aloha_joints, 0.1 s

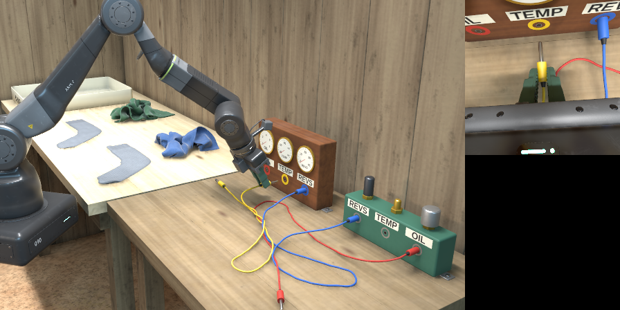R joints -28 52 74 20 28 -35, 661 285 914, 34 36 -87, 73 -69 0, 12. Torso joints 490. Base. Camera 923 -1043 1474, -24 91 -34, 97 26 0
[-0.482, 0.901, 1.287, 0.349, 0.481, -0.604, 0.11, 0.490, 0.000, 0.000, 0.000]

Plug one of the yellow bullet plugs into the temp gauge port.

[-0.487, 0.917, 1.254, 0.335, 0.496, -0.585, 0.00, 0.490, 0.000, 0.000, 0.000]
